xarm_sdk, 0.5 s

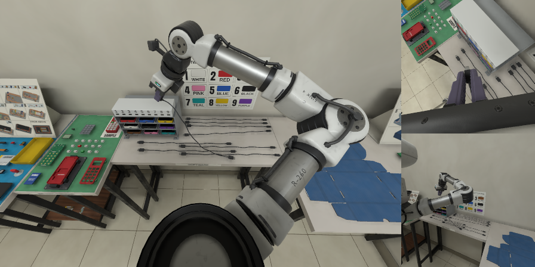R 684 143 321, 24 50 -83, 90 -43 0, 11. Base. Head 0 49. Camera 248 0 619, 66 0 -75, 0 -100 0
arm.set_servo_cartesian([684.4, 143.0, 321.0, -179.9, -33.6, 64.5])
arm.set_gripper_position(82)
base.move(0.0, 0.0, 0.0)
head.move(-0.1, 48.7)

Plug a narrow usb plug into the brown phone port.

arm.set_servo_cartesian([694.0, 252.9, 217.9, -179.6, -30.9, 42.5])
arm.set_gripper_position(1)
base.move(-0.1, 0.1, 0.0)
head.move(-0.2, 48.7)
